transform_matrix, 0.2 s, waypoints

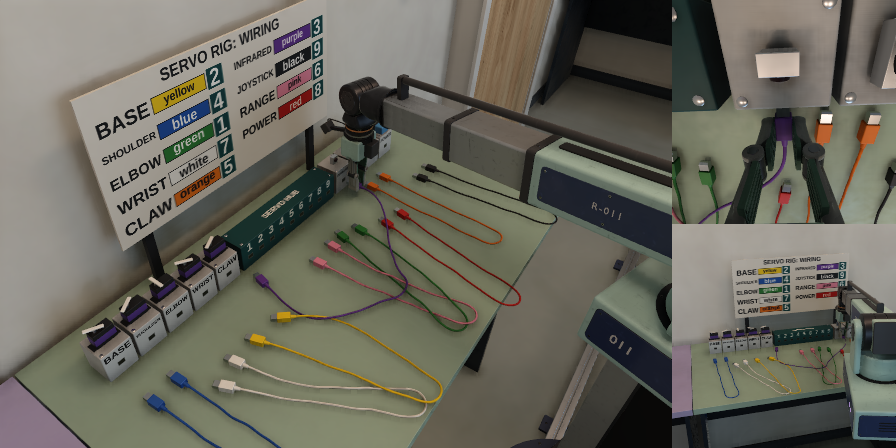R 97 -752 839, 0 0 -100, -95 -32 0, 15. Base. Camera 752 72 1608, -44 -62 -65, -82 58 1
matrix: 0.315 -0.949 0.002 0.097 -0.949 -0.315 0.004 -0.752 -0.003 -0.003 -1.000 0.839; gripper: 0.015
base: 0.000 0.000 0.000

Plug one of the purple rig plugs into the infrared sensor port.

matrix: 0.316 -0.949 0.002 0.100 -0.949 -0.316 0.004 -0.761 -0.003 -0.003 -1.000 0.838; gripper: 0.000
